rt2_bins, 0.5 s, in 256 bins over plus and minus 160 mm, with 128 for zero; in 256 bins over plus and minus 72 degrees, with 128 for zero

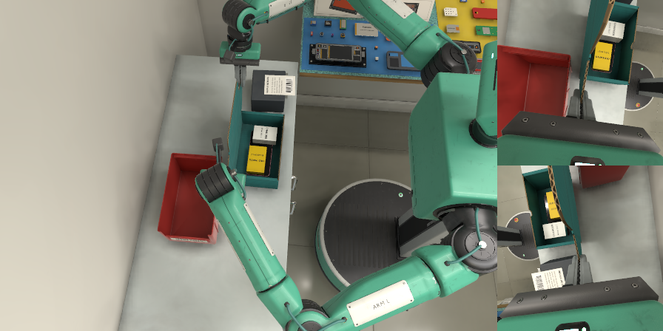R 645 -221 176, -1 32 -95, 100 0 -1, 2. L 648 86 151, -1 -39 -92, -100 3 0, 3. Base. Camera 526 465 1151, 6 -39 -92, -99 -10 -3

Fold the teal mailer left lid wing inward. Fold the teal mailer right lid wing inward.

0 115 131 127 128 126 99 254 113 126 127 127 125 157 255 128 128 128
